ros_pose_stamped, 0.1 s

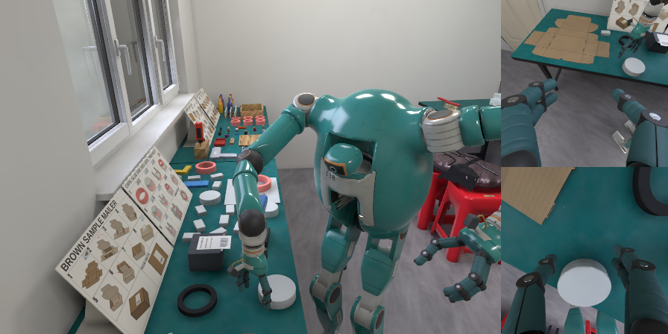R 535 -33 59, 0 0 -100, -7 -100 0, 86, tips 0 -52 152, 12 51 153, -12 51 153. L 391 369 267, 63 -46 -62, -58 -81 0, 83, tips 0 51 146, 12 -49 147, -12 -50 147. Base. Camera 1043 504 761, -64 -67 -39, -71 70 -4
right_pose: {position: {x: 0.5346, y: -0.0333, z: 0.0594}, orientation: {x: 0.999, y: -0.036, z: 0.001, w: 0.002}}
right_gripper: {position: 0.0857}
right_thumb: {thumb_x: 0.0000, thumb_y: -0.0522, thumb_z: 0.1521}
right_index: {index_x: 0.0115, index_y: 0.0507, index_z: 0.1529}
right_middle: {middle_x: -0.0115, middle_y: 0.0507, middle_z: 0.1529}
left_pose: {position: {x: 0.3908, y: 0.3692, z: 0.2672}, orientation: {x: 0.858, y: -0.276, z: 0.412, w: 0.134}}
left_gripper: {position: 0.0830}
left_thumb: {thumb_x: 0.0000, thumb_y: 0.0509, thumb_z: 0.1456}
left_index: {index_x: 0.0115, index_y: -0.0489, index_z: 0.1471}
left_middle: {middle_x: -0.0115, middle_y: -0.0495, middle_z: 0.1470}
base: {forward: 0.0000, left: 0.0000, turn_left: 0.000}

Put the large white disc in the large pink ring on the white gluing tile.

right_pose: {position: {x: 0.5332, y: -0.0331, z: 0.0772}, orientation: {x: 0.999, y: -0.034, z: 0.001, w: 0.002}}
right_gripper: {position: 0.1261}
right_thumb: {thumb_x: 0.0000, thumb_y: -0.0752, thumb_z: 0.1453}
right_index: {index_x: 0.0115, index_y: 0.0737, index_z: 0.1467}
right_middle: {middle_x: -0.0115, middle_y: 0.0737, middle_z: 0.1467}
left_pose: {position: {x: 0.3906, y: 0.3694, z: 0.2671}, orientation: {x: 0.858, y: -0.276, z: 0.412, w: 0.134}}
left_gripper: {position: 0.0835}
left_thumb: {thumb_x: 0.0000, thumb_y: 0.0511, thumb_z: 0.1456}
left_index: {index_x: 0.0115, index_y: -0.0492, index_z: 0.1470}
left_middle: {middle_x: -0.0115, middle_y: -0.0499, middle_z: 0.1470}
base: {forward: -0.0002, left: -0.0001, turn_left: 0.000}
